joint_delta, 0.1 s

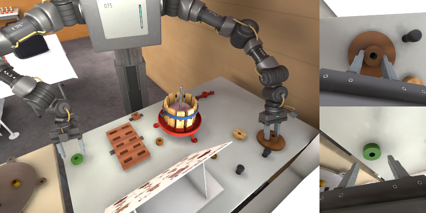R joints 81 47 -123 109 -37 -38 -40, 513 -326 52, 42 0 -91, 0 100 0, 70. L joints 69 48 -104 46 -33 8 -84, 643 576 30, 42 0 -91, 0 -100 0, 40. Torso joints 785. Base. Camera 1011 -44 669, -74 16 -65, 24 97 -3

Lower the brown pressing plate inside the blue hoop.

R500501500502501499500500 L528528503558476476504490 B500500500
